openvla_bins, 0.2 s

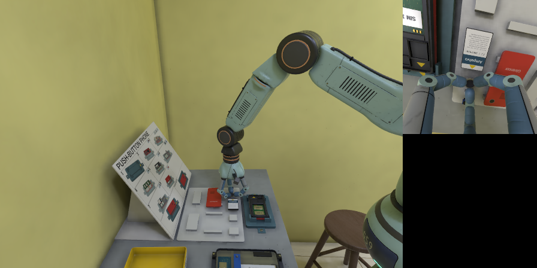R 118 236 961, 6 94 34, -91 -9 41, 15, tips 0 -15 132, 14 8 132, -14 8 132. Base. Camera 573, -6 -94 -34

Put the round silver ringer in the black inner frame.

130 117 122 128 128 128 0 128 128 128 128 128 128 128 128 128 128 128 128
